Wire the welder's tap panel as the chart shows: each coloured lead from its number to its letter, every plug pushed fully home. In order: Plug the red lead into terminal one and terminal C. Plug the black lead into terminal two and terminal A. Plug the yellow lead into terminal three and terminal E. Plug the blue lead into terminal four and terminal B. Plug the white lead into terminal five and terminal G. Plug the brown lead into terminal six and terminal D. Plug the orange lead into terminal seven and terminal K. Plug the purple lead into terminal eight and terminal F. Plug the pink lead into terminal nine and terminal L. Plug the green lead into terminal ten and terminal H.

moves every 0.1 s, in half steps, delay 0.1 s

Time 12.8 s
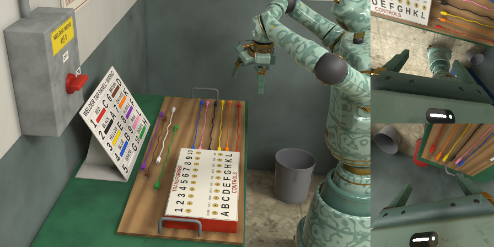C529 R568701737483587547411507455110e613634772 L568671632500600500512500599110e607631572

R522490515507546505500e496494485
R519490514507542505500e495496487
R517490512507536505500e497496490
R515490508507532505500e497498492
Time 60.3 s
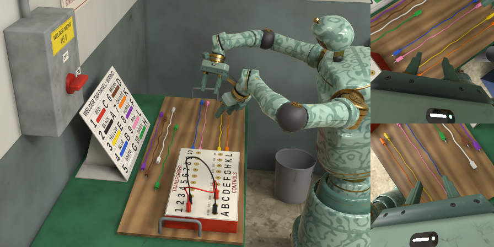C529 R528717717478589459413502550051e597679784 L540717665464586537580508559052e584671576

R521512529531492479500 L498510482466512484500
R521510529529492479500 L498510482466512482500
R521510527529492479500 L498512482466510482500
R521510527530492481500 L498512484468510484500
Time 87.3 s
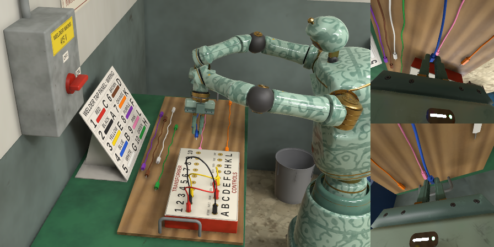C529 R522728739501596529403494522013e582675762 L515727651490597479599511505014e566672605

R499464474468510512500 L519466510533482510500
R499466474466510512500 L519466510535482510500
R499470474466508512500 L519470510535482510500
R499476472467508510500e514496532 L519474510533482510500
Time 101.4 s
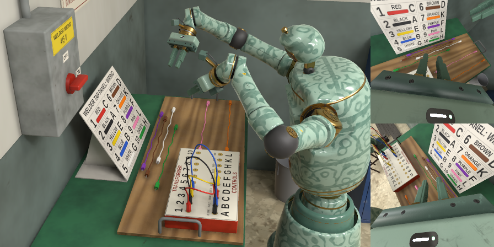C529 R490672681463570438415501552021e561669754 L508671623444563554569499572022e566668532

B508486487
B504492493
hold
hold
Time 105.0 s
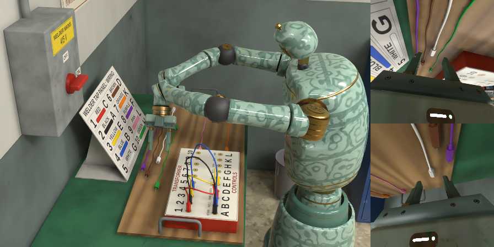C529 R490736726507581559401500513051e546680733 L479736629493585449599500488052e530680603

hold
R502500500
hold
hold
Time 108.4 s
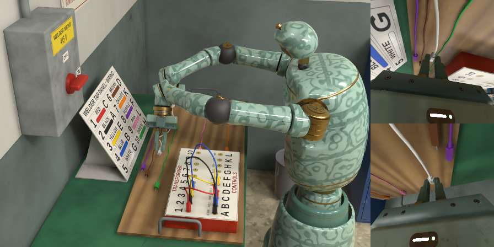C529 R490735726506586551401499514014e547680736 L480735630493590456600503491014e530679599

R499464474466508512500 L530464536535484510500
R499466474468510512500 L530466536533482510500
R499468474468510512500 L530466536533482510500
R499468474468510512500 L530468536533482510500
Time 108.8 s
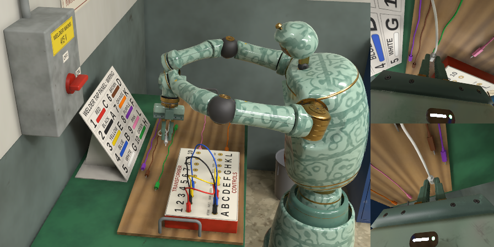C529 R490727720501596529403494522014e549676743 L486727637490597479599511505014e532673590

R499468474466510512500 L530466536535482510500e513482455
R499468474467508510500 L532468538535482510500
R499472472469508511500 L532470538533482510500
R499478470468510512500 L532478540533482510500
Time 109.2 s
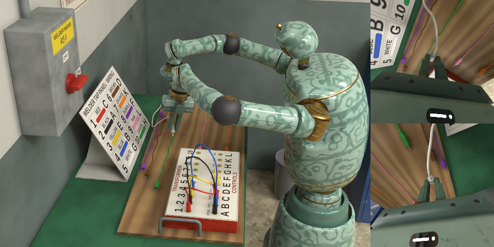C529 R489721714493600505405492530014e552674750 L493720645483599502596516522014e534670580

R499486470466510512500 L534486540533482510500
R497490470466508512500 L537492543535482510500
R498494468468508512500e513516530 L537494545535484512500
R498496466468510512500 L537494545533484512500
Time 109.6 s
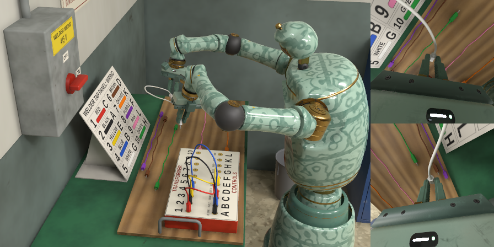C529 R488718707483596480408491539014e556678759 L501718655472593525590516541014e537671572

R498496466466510512500 L537494545533482510500
R498494468466508512500 L537494545533482510500
R498494466466508512500 L537496547535484512500
R498496466466510512500 L537496545533484512500
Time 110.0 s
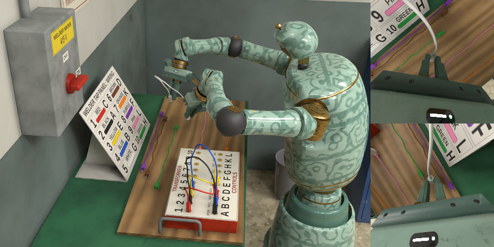C529 R487718700473589462412494546014e558682763 L508717664462583540583512554014e537673570

R498496468468510512500 L537496545533484512500
R497494470469508511500 L535494544531484510500
R497494471471508511500 L534494540529484509500
R499496478479506508500 L523494527523488509500
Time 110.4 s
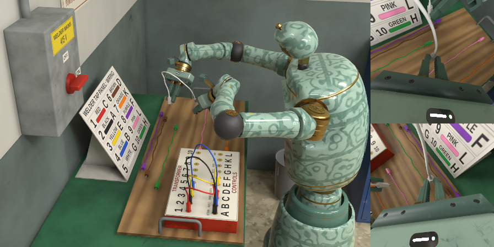C529 R487717693464575445415498553013e561690768 L515716673450569552575504566014e536677571

R502498486487504505500 L516498518515494506500
R501496492494502503500 L507498509
L504498502502498500500
hold
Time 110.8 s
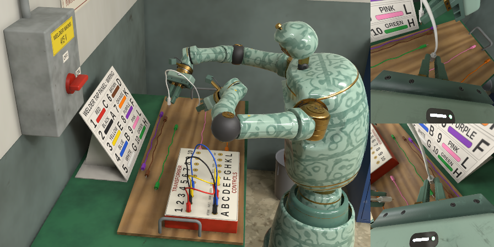C529 R486716691459569440417500556013e563694769 L518716677445562556572500569014e534680574

hold
hold
B499502502
B494508509
B488516519
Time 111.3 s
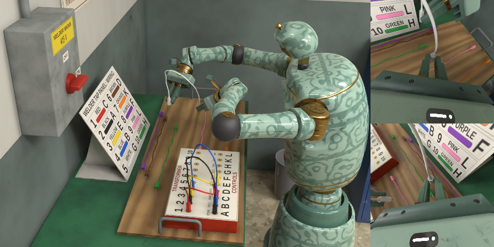C529 R486716690460569439417500555013e562694767 L518716676445562556571500570014e536680572

B481525530
B475532539
B470538545
B468541548
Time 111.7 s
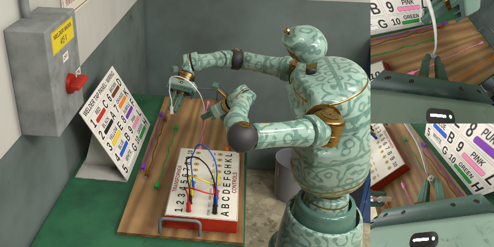C529 R490717666465569436412500548013e560694751 L523716655441562551565500576014e548680554

B467542550
B468540549
B471537544
B476532538
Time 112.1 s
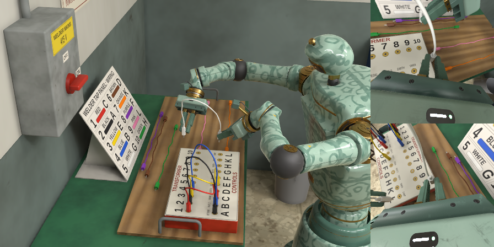C529 R503716624474569432406500535013e559694719 L537716618434562542554500584014e576680523

B482524529
B488516518
hold
hold
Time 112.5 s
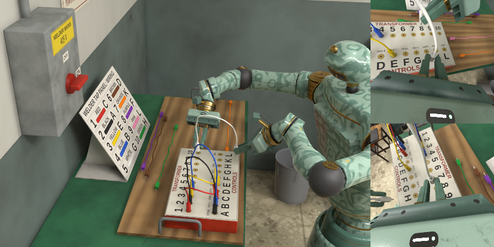C529 R513716600480569430404500527013e561694700 L548716597430562536546500589014e595680505

hold
hold
hold
hold
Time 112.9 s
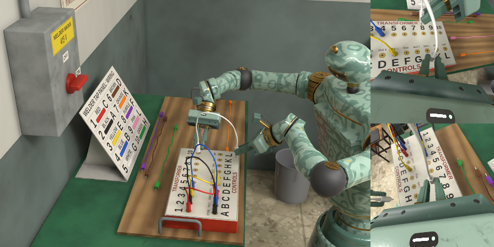C529 R513716600481569430404500527013e561694699 L548716597430562536546500589014e595680505

hold
hold
hold
R498502484 L490502497
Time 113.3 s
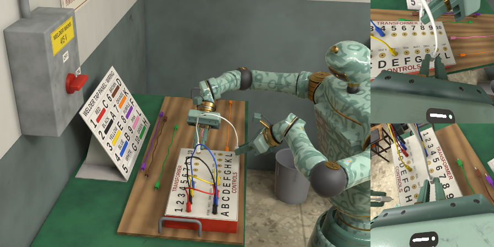C529 R513716600480569430404500527013e561694699 L548716597430562536546500589014e595680505

R494508463 L477506493
R489514436502500502500 L459510485
R485518418 L448514482500500500500
R485520418502502502500 L448518482500500498500
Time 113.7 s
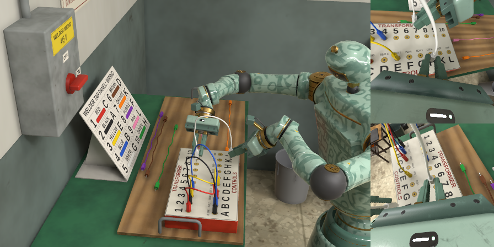C529 R511719591481569430404499526013e559694692 L541717595430562536546500589014e595682505

R490520430 L455518485
R493514455 L471514491
R497508475 L485508494
R499508490 L496508500
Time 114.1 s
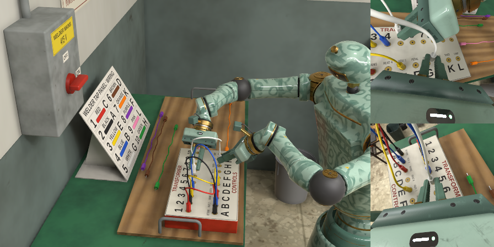C529 R509723578480570431404499527013e556696678 L532721592431563536546499589014e595686504

R500508496 L500510500
R500506500 L502508500
R502504500 L502504500
L502500500
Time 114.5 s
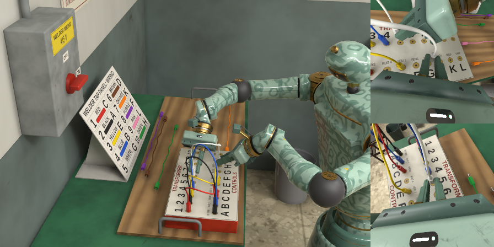C529 R509725577479569431404499527013e556697677 L532723592431563536546499589014e595688504

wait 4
L502498498
hold
hold
hold
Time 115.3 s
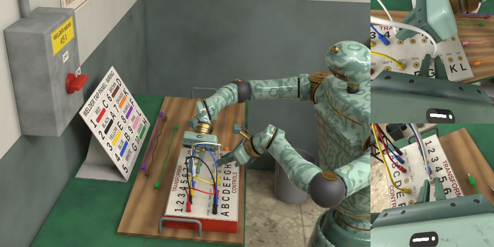C529 R509725577479569431404499527013e556697677 L532723592431563536546499589014e595688504

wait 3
R500504496 L502504496
R501510494 L505510493
R503512494 L505512494
R502510498 L502510498
R502514500 L502514500
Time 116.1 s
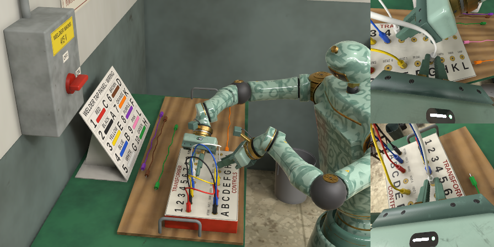C529 R509727576480570431404499527013e556698676 L533725591431563536546499589014e596689503

R500518500 L502518500
R500512500 L502512500
L502510500498502498500
hold
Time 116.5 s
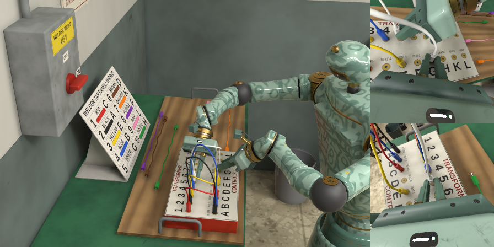C529 R509729576479569431404498527013e556700676 L533727591430562536546500589014e596691503

L502504500500500498500
hold
hold
R500512500 L502512500
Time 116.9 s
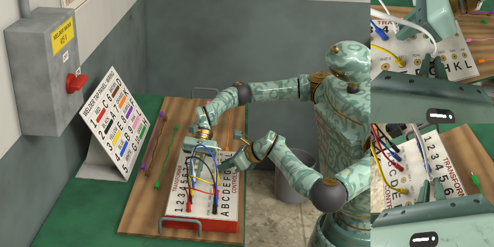C529 R509730576479569431404499527013e556700676 L533728591431562536546500589014e596691503

R500520500 L502522500
R500530500 L502530500
R500536500 L502536500
R500532500 L500530500
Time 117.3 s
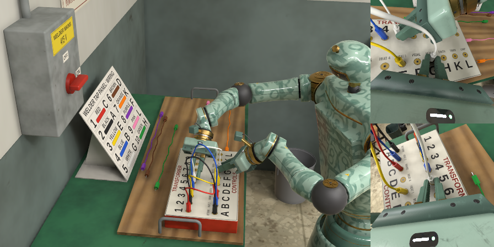C529 R509731576479568430404498527014e557701676 L533729591430561537546500589014e597693503

R500524500 L502526500
R500510500 L500512500
R500496500 L500498500e493474505
R500494502 L502494500e496476504
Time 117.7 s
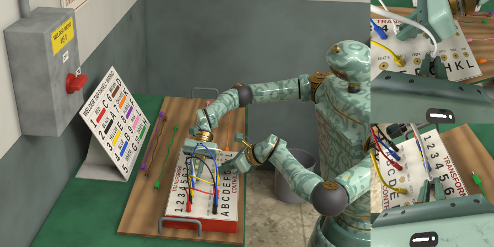C529 R509731576479568430404498527013e557702676 L533729591429560537546500589014e597694503

L502494500
hold
hold
L502498500
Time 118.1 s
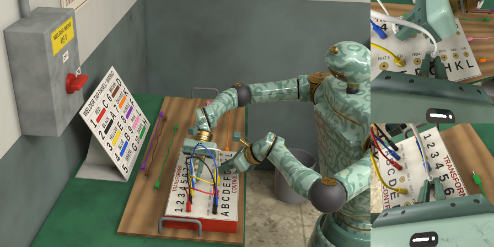C529 R509731576480570431404499527013e556701676 L533729591432563536546499589014e596691503

hold
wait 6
R500494502500500502510 L502498500500500500510
R500494502500500502508 L502498500500500500508
R502496502500500500500
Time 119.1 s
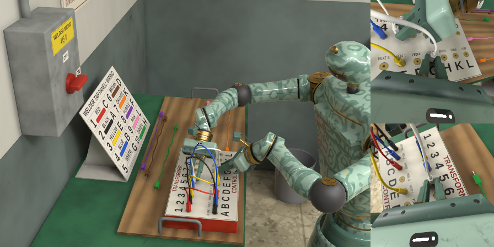C529 R509731576480570431404499527024e556701676 L533729591431563536546499589024e596691503

R502500500
R502498502 L504498498
R506494517 L517492492
R512486536 L536484486
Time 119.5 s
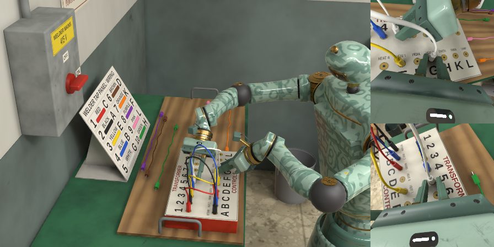C529 R509731576480570431404499527021e556700676 L533729591432563536546499589022e596691503

R517470558 L558468486
R518456573 L576454491
R518442574 L582442501
R514440568500498500500 L578440507498500498500
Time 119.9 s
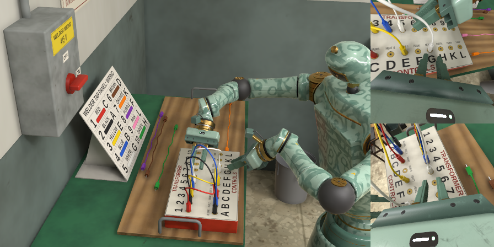C529 R512725587479569431404498527021e558698688 L544723588431563537546499589022e601688498

R510450551 L557452509
R506470533500500500500 L538470506e504462502
R504484515 L518486504
hold
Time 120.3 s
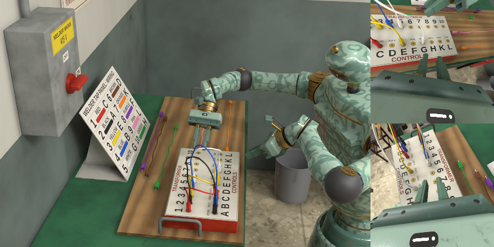C529 R514715599479569431404498527021e560694698 L557713589432564536546500589022e602678497

L502498500
hold
hold
hold
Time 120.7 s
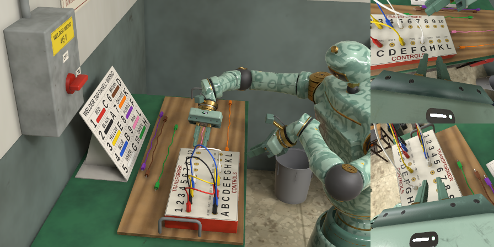C529 R514714599479569431404498527021e560693698 L557713589432564536546500589022e602677497

B501499499
B502498497
B505496494
B508493490
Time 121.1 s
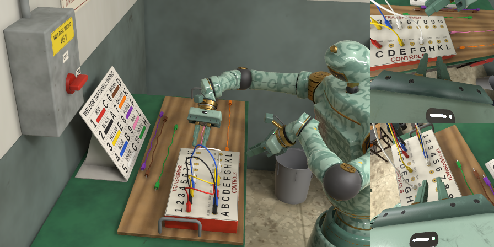C529 R513714600479569431404498528021e560693699 L557713590432564536547500588022e602677498

B510490487
B512488484
B515487481
B517485478
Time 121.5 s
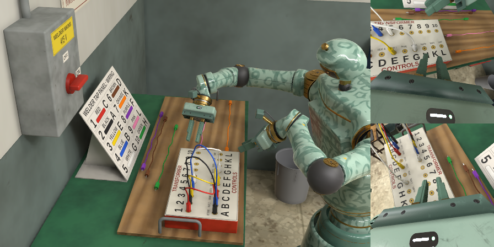C529 R507714611476569432405498532021e559693706 L550713599434564539551500586022e592677504

B518483477
B519482475
B520481474
B520480473
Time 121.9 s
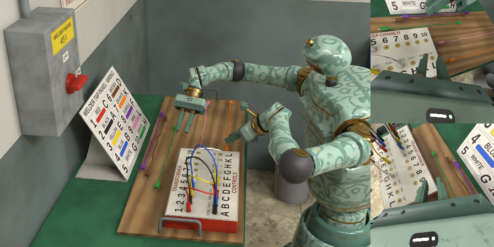C529 R497714631470569434408498539021e556693723 L539713616437564544558500582022e571677519

B521480473
B521481473
B520481473
B520481474
